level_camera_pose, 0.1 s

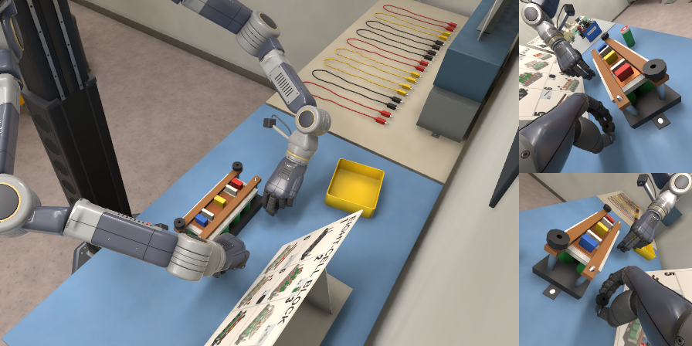R -40 849 498, -2 100 0, 56 1 83, 18, tips 16 31 124, 23 64 125, 6 62 125, -10 43 56, -22 42 51. L 84 846 682, 0 100 0, 55 0 84, 17, tips 15 -30 125, 24 -63 126, 6 -62 125, -10 -43 56, -22 -42 51. Base. Camera 889, 4 73 68, 100 -5 0
R490712374498600500556501583018t500500500i500500500m500500500r500500500l500500500 L521712420500600500555500584017t500500500i500500500m500500500r500500500l500500500 B500500500

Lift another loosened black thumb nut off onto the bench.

R490714375499600500555501583003t500509498i500494498m500496500l501499501 L521714420500600500555500583003t500487496i499509498m500504498r500500501
